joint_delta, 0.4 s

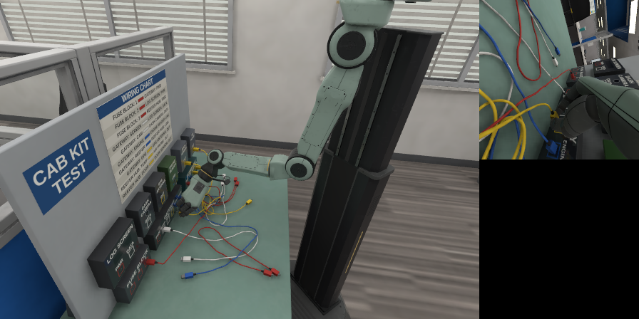R joints 55 4 80 48 -68 -128, 483 -316 56, 44 -39 -81, 67 75 0, 2, tips 21 42 149, 21 71 150, 8 55 75, -13 52 67. Torso joints 832. Base. Camera 738 468 816, -47 -70 -53, -84 54 4

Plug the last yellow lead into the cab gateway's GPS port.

R504521471511483466499t502517495i503483494m500500500r500500500 B500500500
